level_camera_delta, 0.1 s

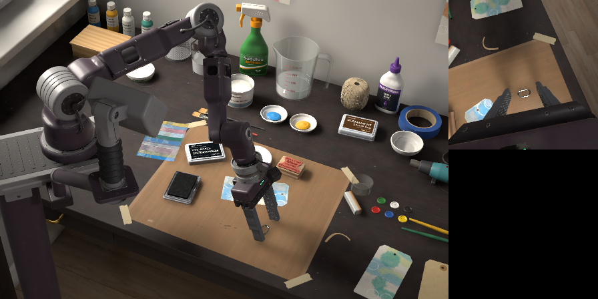R 132 1274 1124, 29 94 -17, -51 0 -86, 63. Camera 1297, 2 68 73, 100 -3 0

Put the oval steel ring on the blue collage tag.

R499507501500499499486
